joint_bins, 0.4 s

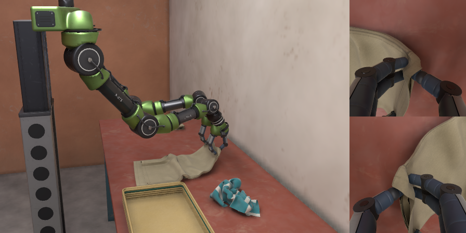R joints -17 33 68 -10 -69 -157, 685 -43 886, -11 5 -99, -99 6 11, 0, tips 0 -7 142, 12 8 144, -12 10 145. L joints -12 32 70 -7 -69 -163, 690 97 887, -11 -5 -99, 99 6 -12, 0, tips 0 6 142, 12 -8 145, -12 -8 145. Torso joints 638. Base. Camera 64 -1580 1539, 25 93 -28, 97 -26 0

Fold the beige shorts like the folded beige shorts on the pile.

128 126 136 128 123 127 0 128 128 128 128 127 128 128 127 128 127 125 137 126 124 130 0 128 128 128 128 129 128 128 128 128 128 128 128 128
